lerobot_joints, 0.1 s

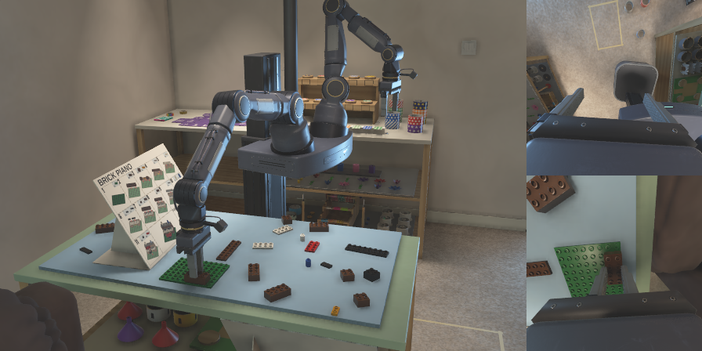R joints 85 60 6 45 -9 56 -93, 134 -787 52, 0 0 -100, 24 -97 0, 25. L joints 25 -9 20 132 -20 56 7, 271 265 317, 0 0 -100, 0 -100 0, 110. Torso joints 582. Base. Camera 987 -1705 719, -53 79 -31, 83 55 -3
{"right_j1.pos": 85.2, "right_j2.pos": 60.2, "right_j3.pos": 6.3, "right_j4.pos": 44.6, "right_j5.pos": -9.3, "right_j6.pos": 55.5, "right_j7.pos": -92.8, "right_grip.pos": 22, "left_j1.pos": 25.0, "left_j2.pos": -8.7, "left_j3.pos": 20.5, "left_j4.pos": 132.1, "left_j5.pos": -20.5, "left_j6.pos": 56.2, "left_j7.pos": 6.8, "left_grip.pos": 100, "t1.pos": 581.6, "forward.pos": 0.0, "left.pos": 0.0, "turn_left.pos": 0.0}

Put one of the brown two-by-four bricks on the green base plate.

{"right_j1.pos": 85.2, "right_j2.pos": 61.4, "right_j3.pos": 6.2, "right_j4.pos": 43.9, "right_j5.pos": -9.4, "right_j6.pos": 55.1, "right_j7.pos": -92.9, "right_grip.pos": 13, "left_j1.pos": 24.9, "left_j2.pos": -8.8, "left_j3.pos": 20.6, "left_j4.pos": 132.0, "left_j5.pos": -20.4, "left_j6.pos": 56.5, "left_j7.pos": 6.9, "left_grip.pos": 100, "t1.pos": 580.9, "forward.pos": 0.1, "left.pos": 0.0, "turn_left.pos": 0.0}
